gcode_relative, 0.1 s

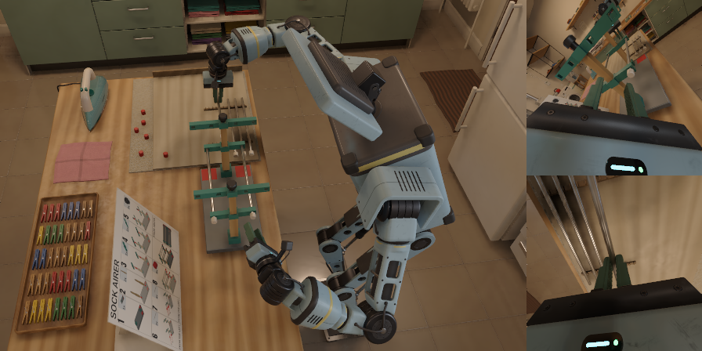R 501 -491 127, 5 1 -100, 100 3 5, 9. L 440 187 199, 20 -97 -11, -57 -2 -82, 38. Base. Camera 532 995 1384, -9 -65 -76, -99 12 2

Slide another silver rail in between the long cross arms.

T1 G91 G1 X6.8 Y1.8 Z25.8 A-0.1 B-1.2 C0.0 S0.0
T2 G91 G1 X9.0 Y16.0 Z16.0 A0.2 B0.1 C-0.2 S37.7
